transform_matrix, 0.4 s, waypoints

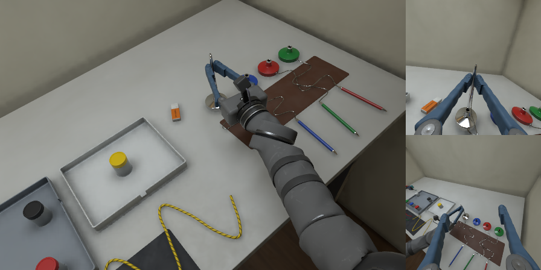R 431 -447 387, 87 0 -50, 0 -100 0, 124. L 666 -337 129, 71 -71 5, -71 -71 2, 6. Camera 461 222 618, 27 -56 -78, -95 -30 -11
right matrix: 0.497 -0.002 0.868 0.431 -0.001 -1.000 -0.002 -0.447 0.868 0.000 -0.497 0.387; gripper: 0.124
left matrix: -0.025 -0.708 0.706 0.666 0.048 -0.706 -0.707 -0.337 0.999 0.016 0.051 0.129; gripper: 0.006

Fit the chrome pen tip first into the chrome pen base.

left matrix: -0.024 -0.707 0.707 0.666 0.047 -0.707 -0.706 -0.337 0.999 0.016 0.051 0.116; gripper: 0.007
